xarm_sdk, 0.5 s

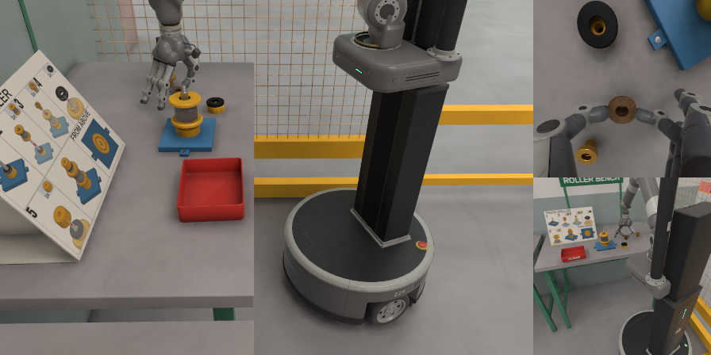R 632 -177 905, 0 0 -100, 86 50 0, 39, tips 0 -32 158, 30 94 176, 0 30 160, -30 106 172. Camera 850 1088 1490, -31 -75 -59, -93 37 1
arm.set_servo_cartesian([632.0, -177.1, 904.9, 179.8, 0.0, 120.2])
arm.set_gripper_position(217)
arm.move_thumb(0.0, -32.4, 158.5)
arm.move_index(30.3, 94.1, 176.4)
arm.move_middle(0.0, 29.8, 159.5)
arm.move_ring(-30.3, 106.0, 171.6)

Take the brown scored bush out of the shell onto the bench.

arm.set_servo_cartesian([631.9, -177.1, 893.7, 179.7, 0.0, 120.4])
arm.set_gripper_position(136)
arm.move_thumb(0.0, -17.8, 151.7)
arm.move_index(30.3, 94.0, 176.4)
arm.move_middle(0.0, 8.7, 149.2)
arm.move_ring(-30.3, 108.2, 170.5)
